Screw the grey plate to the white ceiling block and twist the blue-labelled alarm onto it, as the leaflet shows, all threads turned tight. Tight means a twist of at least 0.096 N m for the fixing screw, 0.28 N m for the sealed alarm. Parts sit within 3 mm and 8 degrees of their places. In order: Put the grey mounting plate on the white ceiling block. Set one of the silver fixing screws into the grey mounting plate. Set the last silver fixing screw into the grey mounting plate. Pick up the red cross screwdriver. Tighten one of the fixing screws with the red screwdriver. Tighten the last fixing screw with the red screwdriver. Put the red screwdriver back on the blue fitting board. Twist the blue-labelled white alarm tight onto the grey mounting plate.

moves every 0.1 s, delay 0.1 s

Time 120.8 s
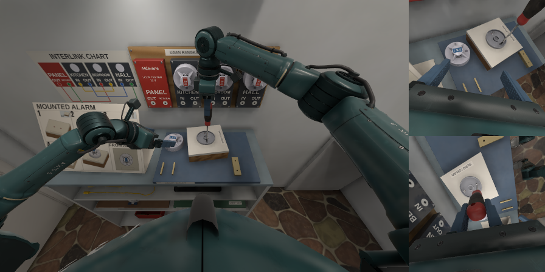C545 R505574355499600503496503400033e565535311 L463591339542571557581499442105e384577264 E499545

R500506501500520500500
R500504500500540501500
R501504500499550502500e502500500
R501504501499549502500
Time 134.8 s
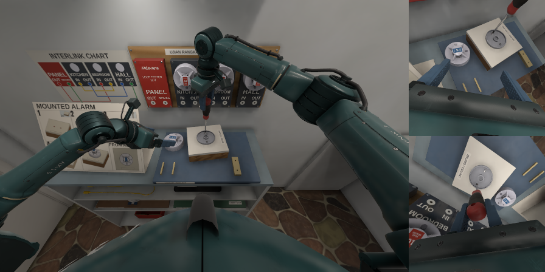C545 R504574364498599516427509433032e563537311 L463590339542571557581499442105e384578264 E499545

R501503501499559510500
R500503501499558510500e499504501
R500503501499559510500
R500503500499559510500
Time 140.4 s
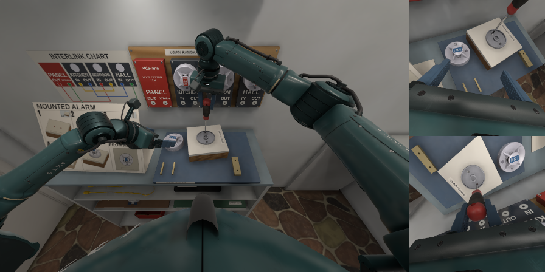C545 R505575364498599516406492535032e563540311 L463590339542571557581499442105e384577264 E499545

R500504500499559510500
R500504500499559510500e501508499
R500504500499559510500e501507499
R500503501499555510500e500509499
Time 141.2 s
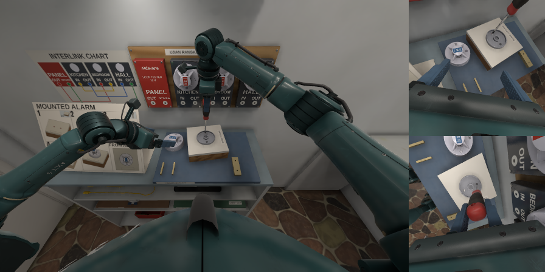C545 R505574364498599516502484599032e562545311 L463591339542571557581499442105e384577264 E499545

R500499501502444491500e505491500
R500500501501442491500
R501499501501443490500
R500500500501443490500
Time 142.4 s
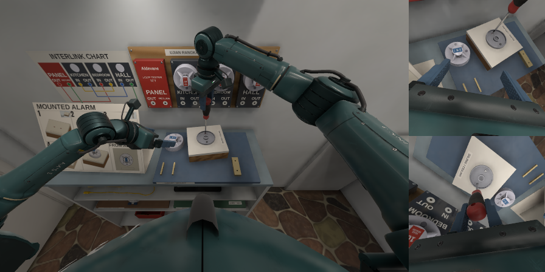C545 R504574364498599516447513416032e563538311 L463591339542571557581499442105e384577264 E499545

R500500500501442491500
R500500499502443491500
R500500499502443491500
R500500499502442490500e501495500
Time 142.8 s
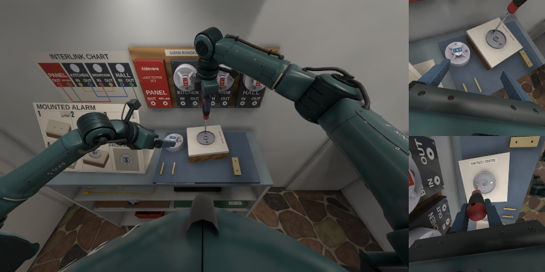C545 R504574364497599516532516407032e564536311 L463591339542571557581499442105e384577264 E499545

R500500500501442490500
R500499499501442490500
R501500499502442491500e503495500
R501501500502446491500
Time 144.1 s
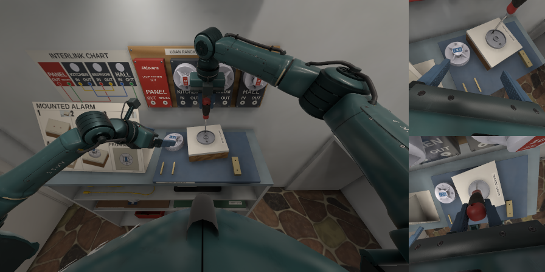C545 R504574364498599517600504492032e565533311 L463590339542571557581499442105e384577264 E499545

R499505501498559510500e498503501
R500505501498559510500e500502500
R501505501498558510500
R500505501498559510500
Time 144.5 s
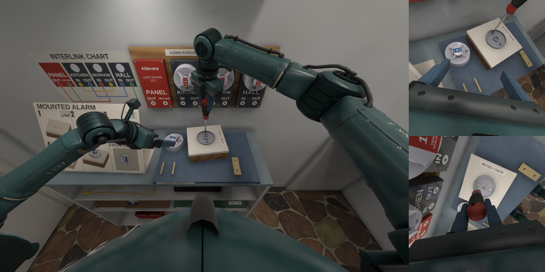C545 R504574364498599517558515420032e564535311 L463590339542571557581499442105e384577264 E499545

R500505502498559510500
R500505502498559510500
R500505501498559511500e501504500
R500505501498559511500
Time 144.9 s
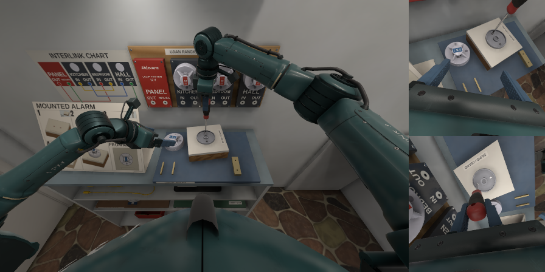C545 R504574365498599517473516405032e563536311 L463590339542571557581499442105e384577264 E499545

R501505501498559511500
R501505501498559510500
R501504501499558509500
R501504500499559510500
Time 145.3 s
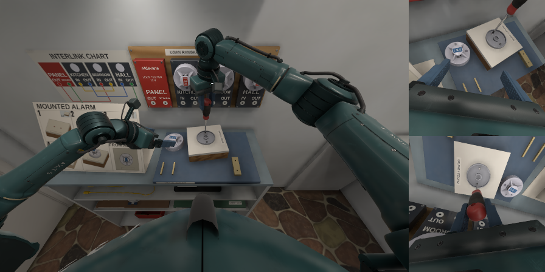C545 R504575365497599516408504460032e563539311 L463590339542571557581499442105e384577264 E499545

R501503500499560510500e500506500
R500503500498558510500
R500503500499558510500
R500503500499558510500e499508500
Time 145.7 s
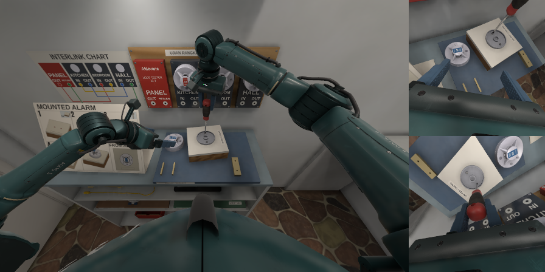C545 R505576365498599516411491545032e563542311 L463591339542571557581499442105e384577264 E499545

R499503500499558511500
R499503500499559511500
R499502500499555510500e498507500
R499499500500534506500
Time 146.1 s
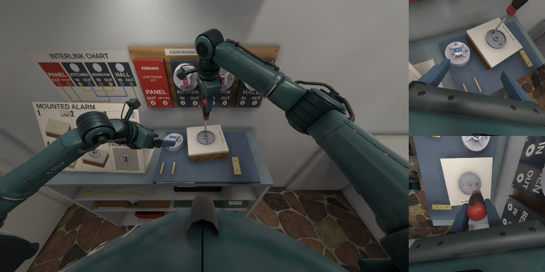C545 R505575364498599516479484596032e562544311 L463590339542571557581499442105e384577264 E499545

R499495500501509502500
R500494500501478497500
R500496500502455493500
R501499501501445491500
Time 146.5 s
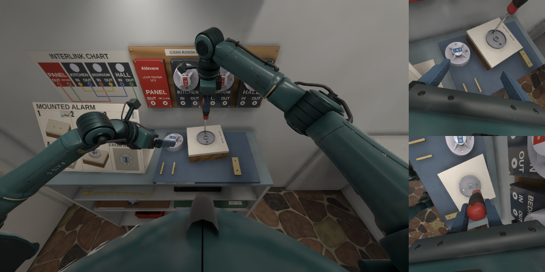C545 R504574364498599516494484598032e562544311 L463591339542571557581499442105e384577264 E499545

R500500501501443490500e503491500
R500500501501442490500
R500499501501442491500
R499500501501442491500
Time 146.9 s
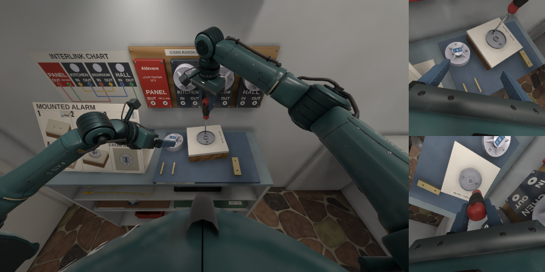C545 R505574364498599516420489559032e563541311 L463591339542571557581499442105e384577264 E499545

R499500500502442490500e502493500
R499499500502442490500
R500499500501442490500
R499501500501442490500
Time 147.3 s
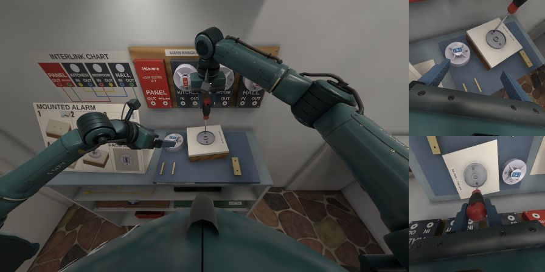C545 R504574364498599517403502477032e563539311 L463591339542571557581499442105e384578264 E499545

R499500500501442490500
R499499499501443491500e501492500
R499499499501442491500
R500500499502442491500
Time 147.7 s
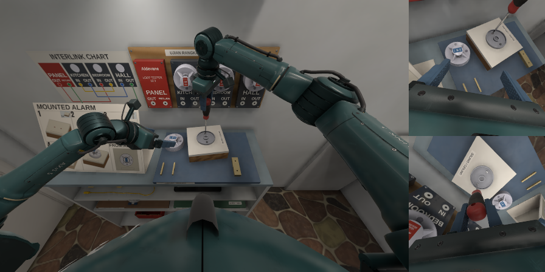C545 R504574364498599516456513411032e563537311 L463591339542571557581499442105e384578264 E499545

R500501499502443490500
R500500499502442490500
R500500499501441490500
R500500499501442490500e502494499
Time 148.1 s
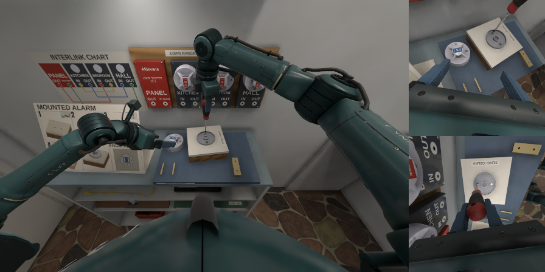C545 R504575364498599517542516411032e564536311 L463591339542571557581499442105e384578263 E499545

R500499500501442491500
R501499500501442491500
R501500500502446491500
R500504500501466494500
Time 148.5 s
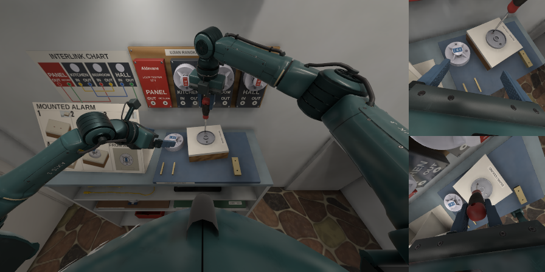C545 R504574364498599516597506475032e564534311 L463591339542571557581499442105e384577264 E499545

R500507501500488498500
R500506501
hold
R500504501
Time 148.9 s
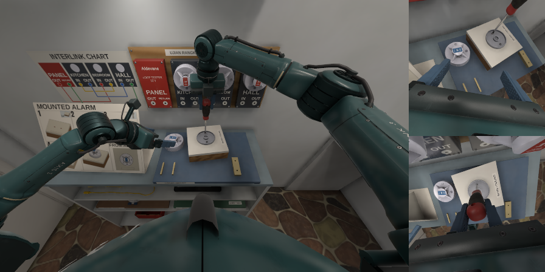C545 R504575364498599516600501506032e564535311 L463591339542571557581499442105e384577264 E499545

hold
R500504501501504501500
R500504502500524504500e501500500
R499504502499546508500e500501500
R499503502499557510500
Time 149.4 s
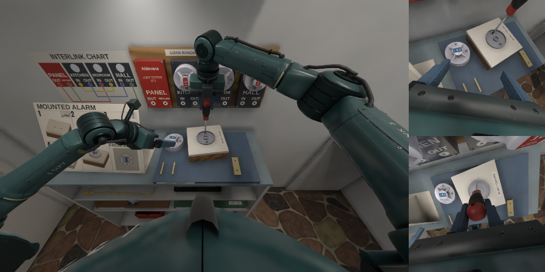C545 R504576364498599516600503492032e565535311 L463591339542571557581499442105e384578264 E499545

R499503502499559510500
R499503502499559510500
R499503502500559510500
R500503502500558510500e501504500
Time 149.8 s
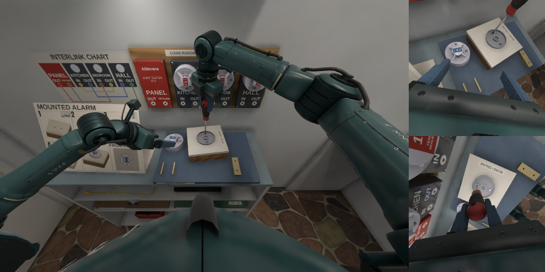C545 R504576364498599516557514419032e564536311 L463591339542571557581499442105e384578264 E499545

R500503503499559510500
R500503503499558510500
R500503502500559510500
R501503502500560510500e502505500
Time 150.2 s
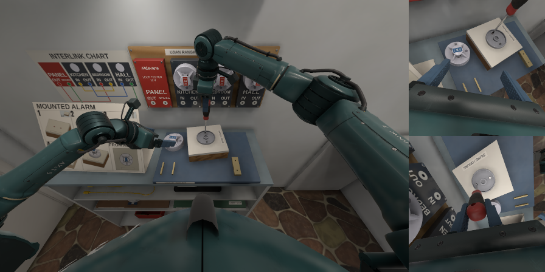C545 R504575364498599515474514405032e563537311 L463590339542571557581499442105e384577264 E499545

R501503502499559510500
R501503502499558510500
R501503501499559509500e500504500
R500503501499559509500
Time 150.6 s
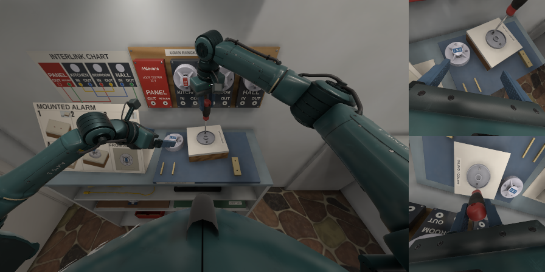C545 R504576365497599516408504460032e563540311 L463591339542571557581499442105e384577264 E499545

R500503500499559510500
R501503500499559510500
R500503500499558510500
R500503500499559510500e500506500
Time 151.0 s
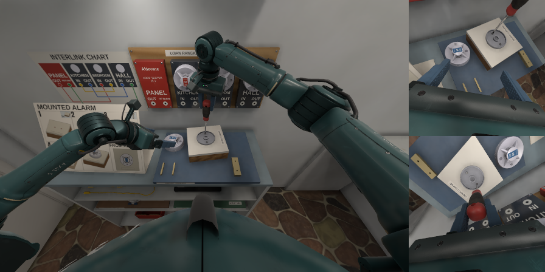C545 R505576365498599516411491544032e562542311 L463591339542571557581499442105e384578264 E499545

R500503500499559510500
R500503500499559510500
R499503500500555510500
R499499500500535506500
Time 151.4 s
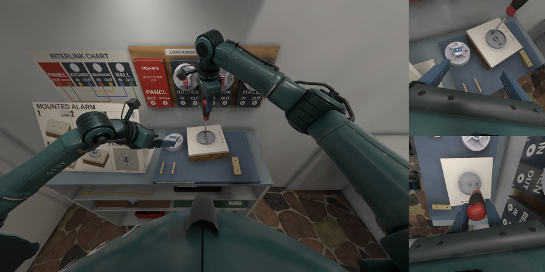C545 R505576364498599516479484596032e562544311 L463590339542571557581499442105e384577264 E499545

R500495500500509502500
R500494500501480497500
R500497500502458493500e505491500
R500499501502448491500
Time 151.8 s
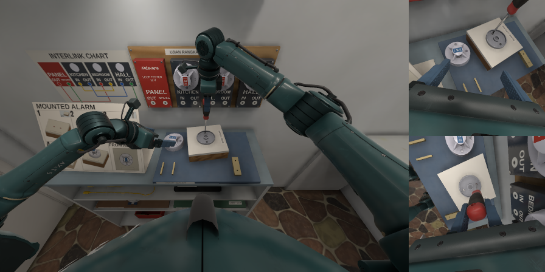C545 R505574364498599516495484599032e561545311 L463590339542571557581499442105e384577264 E499545

R500499501501447491500
R500500500501446491500
R500500501501447491500
R500499501501446491500
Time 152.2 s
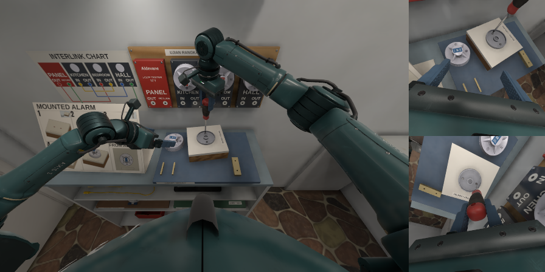C545 R505574364498599517425487565032e563542311 L463591339542571557581499442105e384577264 E499545

R499499500501446491500e500492501
R499500500501446491500
R499500500501447491500
R499500500501446491500
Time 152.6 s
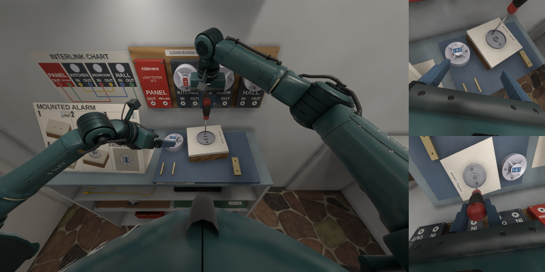C545 R504575364498599516401500489032e563540311 L463591339542571557581499442105e384578264 E499545

R499499500501446491500e502494500
R499500500501446491500
R500500500501447491500
R499500499501446491500
